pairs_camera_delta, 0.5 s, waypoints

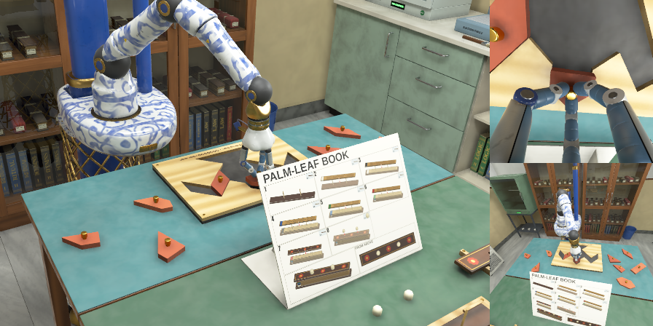R 40 27 1547, 2 86 52, 98 -12 16, 8, tips 0 -12 146, 10 6 146, -11 7 145. Base. Camera 849, 4 -87 -50

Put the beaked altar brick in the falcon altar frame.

position x=+0 y=+4 z=+3 rotation rx=+0.9 ry=+0.3 rz=+0.6 grip=-4 thumb thumb_x=+0 thumb_y=+16 thumb_z=-9 index index_x=-23 index_y=-12 index_z=-16 middle middle_x=+22 middle_y=-13 middle_z=-15 | base forward=+0 left=+0 turn_left=+0.0
